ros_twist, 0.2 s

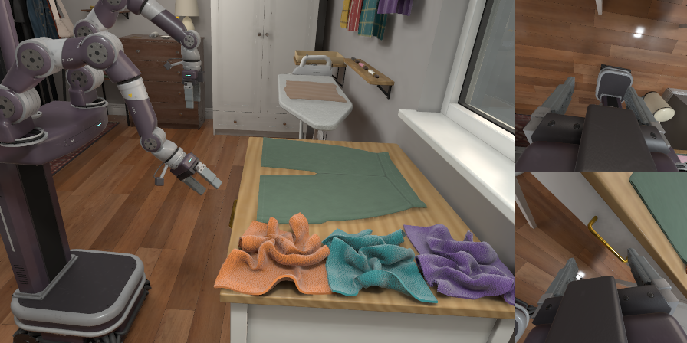R 588 -112 139, 71 9 -70, 62 -54 57, 94. L 457 230 321, 0 0 -100, 0 -100 0, 94. Base. Camera 822 -1099 680, -7 90 -43, 99 10 3

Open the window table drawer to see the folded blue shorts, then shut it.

right_twist: {linear: {x: 0.115, y: -0.053, z: -0.124}, angular: {x: -0.95, y: -0.99, z: 0.61}}
right_gripper: {position: 0.094}
left_twist: {linear: {x: 0.000, y: 0.000, z: 0.000}, angular: {x: 0.00, y: 0.00, z: 0.00}}
left_gripper: {position: 0.094}
cmd_vel: {linear: {x: 0.000, y: 0.000}, angular: {z: 0.00}}
